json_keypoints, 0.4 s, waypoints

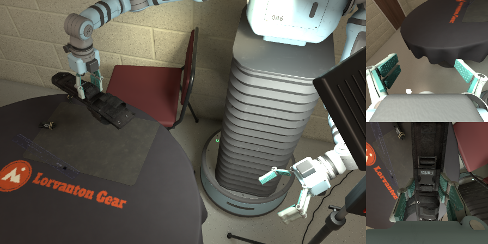R 323 -598 183, 8 -9 -99, -91 39 -10, 52. L 554 23 149, 51 -73 -45, -86 -43 -28, 120. Camera 962 -103 913, -61 -16 -77, -25 97 -1
{"right": {"points": [313.8, -587.3, 302.7, 355.8, -612.0, 187.2, 290.1, -583.7, 179.7]}, "left": {"points": [492.7, 110.2, 202.9, 493.9, -7.2, 128.7, 614.2, 52.3, 168.4]}}

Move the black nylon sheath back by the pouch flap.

{"right": {"points": [331.1, -582.3, 233.6, 367.1, -607.9, 117.7, 309.7, -584.1, 111.4]}, "left": {"points": [492.6, 110.3, 202.9, 493.7, -7.1, 128.7, 614.1, 52.4, 168.5]}}
